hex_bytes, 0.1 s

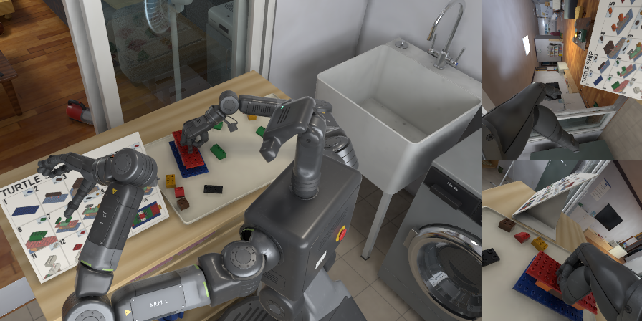R -131 1134 1149, -21 97 -8, -90 -22 -37, 0, tips 21 44 81, 17 48 125, 6 44 75, -10 40 66, -22 39 60. L -371 789 655, -71 63 -33, 52 15 -84, 96, tips 15 12 123, 21 -106 124, 4 -106 125, -13 -107 122, -28 -104 102. Base. Camera 1201, 3 72 70, 100 -4 0

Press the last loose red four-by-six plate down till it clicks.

7FE8167A9800800800FFF80080080080E7F77FD8008008008008008008008008008027F8803800800800000800800800800800800800800800800800800800800800800800800
